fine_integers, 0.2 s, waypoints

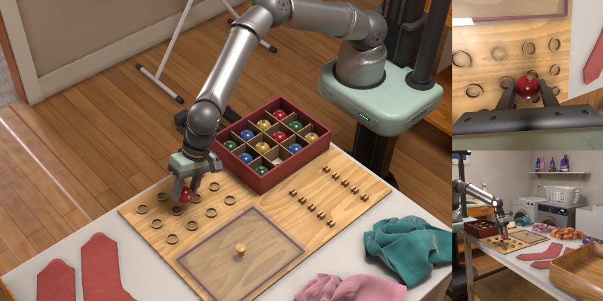R 770 57 56, 34 1 -94, 94 -4 33, 43. Base. Camera 1362 920 1275, -45 -53 -72, -76 65 -1
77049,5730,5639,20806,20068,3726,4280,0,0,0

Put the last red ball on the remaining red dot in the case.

76402,5601,5616,21658,20303,5695,3319,-2,65,0
